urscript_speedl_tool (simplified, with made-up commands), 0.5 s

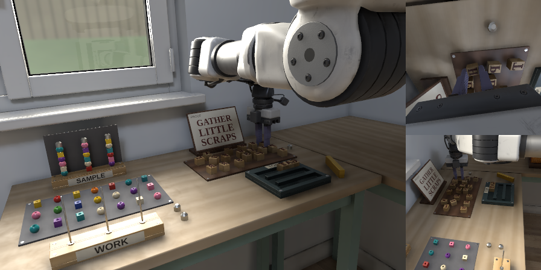R 189 313 965, 0 100 -1, 56 -1 -83, 25. Base. Camera 336, -2 27 96, 100 6 0

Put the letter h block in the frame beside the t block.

speedl(in_tool([-0.050, 0.067, -0.068, 0.00, 0.00, 0.05]), a=5)
rq_move(223)
set_base([0.000, 0.000, 0.000])
